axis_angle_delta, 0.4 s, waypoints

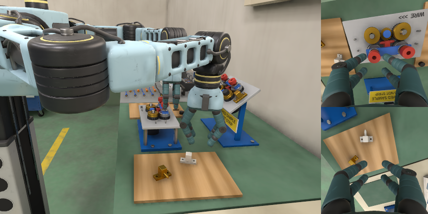R 496 -290 136, 1 1 -100, 94 -35 0, 31, tips 19 -23 131, 19 24 131, -19 23 131, -19 -23 131. L 465 -43 142, 0 0 -100, 14 99 0, 34, tips 19 25 131, 19 -25 131, -19 -25 131, -19 25 131. Base. Camera 308 -759 392, 16 93 -34, 99 -16 3

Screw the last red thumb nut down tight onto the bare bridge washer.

right position: 0.0 0.0 0.0; gripper: 3.0; thumb: 0.0 -0.1 0.0; index: 0.0 0.0 0.1; middle: 0.0 0.0 0.0; ring: 0.0 0.0 0.0
left position: -0.8 1.7 0.1; rotation: 0.00 0.00 1.00 60.3; thumb: 0.0 0.0 0.0; index: 0.0 0.0 0.0; middle: 0.0 0.0 0.0; ring: 0.0 0.0 0.0
base: 0.0 0.0 0.0
